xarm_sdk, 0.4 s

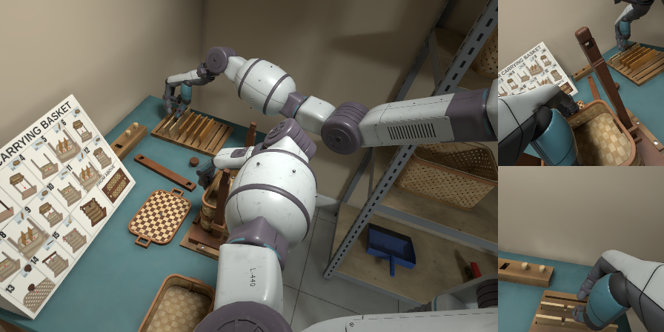R 914 -443 64, 8 33 -94, 97 -25 -1, 2, tips 21 42 153, 24 75 155, 9 54 93. L 609 -129 130, 1 -2 -100, -100 5 -1, 119, tips 23 24 147, 30 -117 154, 6 -115 154. Base. Camera 487 456 795, 10 -71 -69, -95 -28 15
right.set_servo_cartesian([914.0, -443.4, 64.4, -179.3, -19.9, 75.1])
right.set_gripper_position(18)
right.move_thumb(21.2, 41.7, 153.1)
right.move_index(23.7, 74.8, 154.9)
right.move_middle(8.7, 54.3, 93.1)
left.set_servo_cartesian([609.5, -129.1, 129.6, -179.6, -1.0, -92.9])
left.set_gripper_position(850)
left.move_thumb(23.0, 24.0, 147.2)
left.move_index(29.6, -116.9, 154.3)
left.move_middle(5.9, -115.1, 154.5)
base.move(0.0, 0.0, 0.0)

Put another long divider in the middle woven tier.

right.set_servo_cartesian([914.9, -443.1, 48.9, -179.4, -19.9, 75.1])
right.set_gripper_position(20)
right.move_thumb(21.2, 41.4, 153.2)
right.move_index(23.5, 74.8, 154.9)
right.move_middle(8.7, 54.4, 92.5)
left.set_servo_cartesian([609.7, -129.1, 128.9, -179.5, -1.0, -92.9])
left.set_gripper_position(748)
left.move_thumb(21.2, 19.2, 148.7)
left.move_index(30.2, -115.5, 154.5)
left.move_middle(5.6, -102.4, 153.5)
base.move(-0.2, 0.0, 0.0)
